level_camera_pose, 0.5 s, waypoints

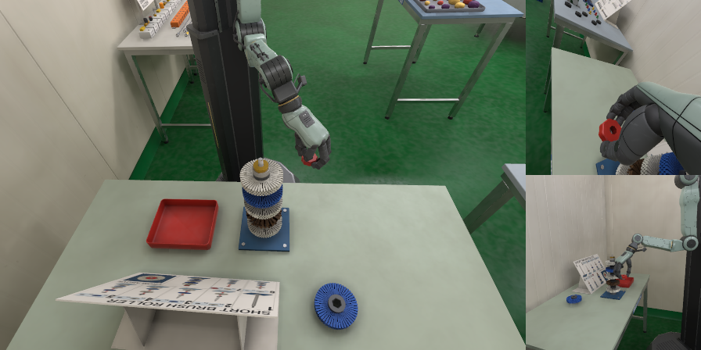R 118 572 567, -1 100 0, 70 1 -72, 39, tips 19 27 148, 31 84 150, 8 84 150, -13 52 68. Base. Camera 783, -3 75 66, 100 4 0
R529643392499600500570501428039t500500500i500500500m500500500r500500500 B500500500

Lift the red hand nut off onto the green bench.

R531676393500600500572500430024t501520495i499490498m500491497
